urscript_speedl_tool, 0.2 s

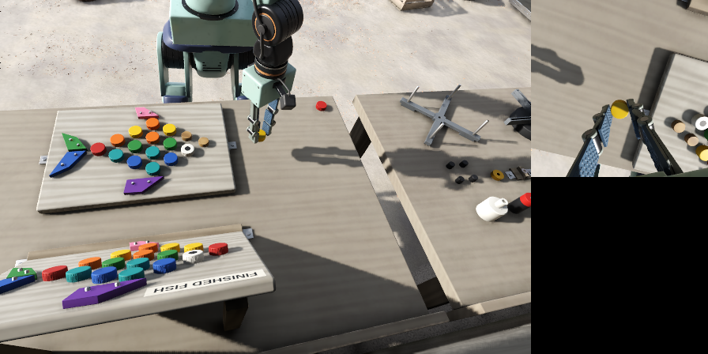R 59 560 505, 1 100 0, -75 1 -66, 30. Base. Camera 639, 11 83 55, 99 -13 0

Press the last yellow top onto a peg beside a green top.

speedl(in_tool([-0.157, 0.158, -0.001, 0.00, 0.00, 0.00]), a=5)
rq_move(255)
set_base([0.000, 0.000, 0.00])
